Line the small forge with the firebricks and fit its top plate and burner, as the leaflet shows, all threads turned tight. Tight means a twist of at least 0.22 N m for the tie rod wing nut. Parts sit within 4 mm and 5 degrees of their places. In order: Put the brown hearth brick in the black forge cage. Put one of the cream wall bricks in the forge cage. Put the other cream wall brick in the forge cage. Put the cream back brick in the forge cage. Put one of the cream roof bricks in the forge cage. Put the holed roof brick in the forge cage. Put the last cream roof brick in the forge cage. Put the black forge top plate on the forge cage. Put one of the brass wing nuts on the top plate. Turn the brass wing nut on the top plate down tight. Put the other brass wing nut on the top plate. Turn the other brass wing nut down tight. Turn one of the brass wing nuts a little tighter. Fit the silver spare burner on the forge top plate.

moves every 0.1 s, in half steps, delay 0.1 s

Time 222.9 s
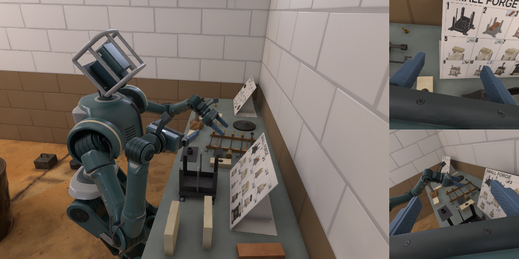C526 R493589438548507587586514451110e453658387 L545640535575560472465500406089e464642603

B502482498
B502486498
B501490499
B501495500
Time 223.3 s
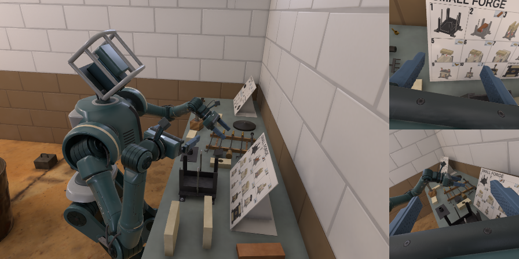C526 R494589430549507587586514451110e453658379 L546639525575560471464500407089e466642595

hold
B500499500
hold
B500497499
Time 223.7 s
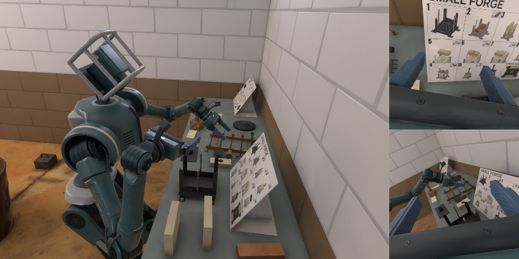C526 R494589428549507587586514451110e453658377 L546640524575560471464500407089e466642593

B501496499
B501495500
B501494500
B501494499
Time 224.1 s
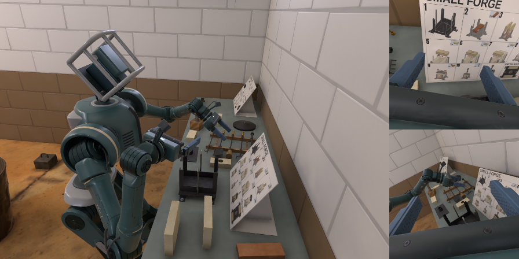C526 R494589427549507587586515450110e453658376 L546640522575560471464500407089e466642592

B501493499
B501492499
B501491499
B501491499
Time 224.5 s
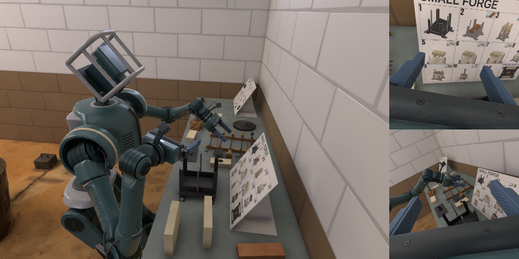C526 R494589424549507587586514450110e453658373 L547640519575560471464500407089e466642589

B501491499
B501490499
B501490499
B501490499
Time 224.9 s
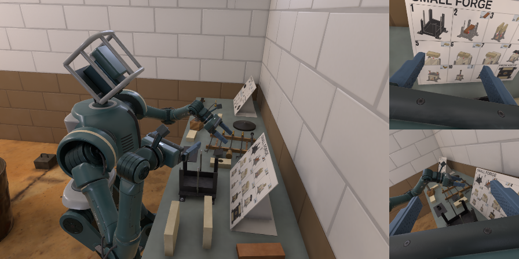C526 R494589419550507587585514450110e453658369 L547640515574560471464500407089e467642584

B502489499
B502489499
B501489499
B501489499
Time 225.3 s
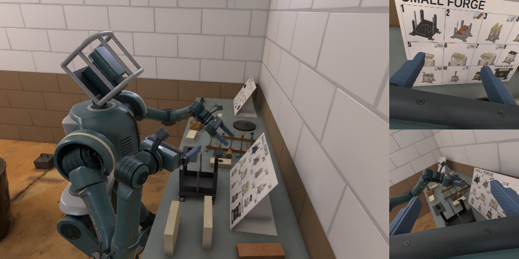C526 R494589414550507586585514450110e453658364 L547640510574560471463500407089e468642580

B501489499
B502489499
B502490499
B501490499
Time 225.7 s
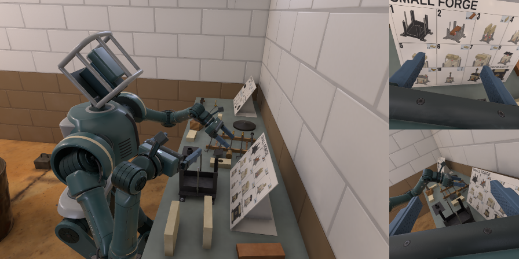C526 R494589409550507586585514449110e453658359 L548640505574560470463500407089e468642575

B501491499
B501491499
B501492499
B501492499
